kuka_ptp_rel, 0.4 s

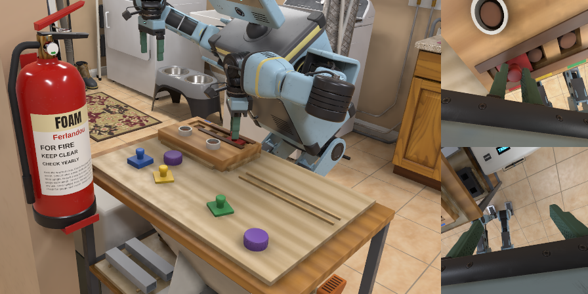R joints 155 59 -85 120 -61 108 -114, 394 -271 1017, 0 0 -100, 0 -100 0, 110. L joints 139 48 -90 138 104 -90 61, 352 171 875, 0 0 -100, -48 -88 0, 22. Torso joints 282. Base. Camera 1115 1125 1415, -54 -72 -44, -81 58 5

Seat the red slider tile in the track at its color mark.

R: PTP_REL {A1 0.15, A2 -0.06, A3 0.08, A4 -0.01, A5 0.14, A6 0.09, A7 0.11}
L: PTP_REL {A1 0.37, A2 2.93, A3 0.00, A4 1.33, A5 0.18, A6 -0.24, A7 -1.56}
L: GRIP(36.1)
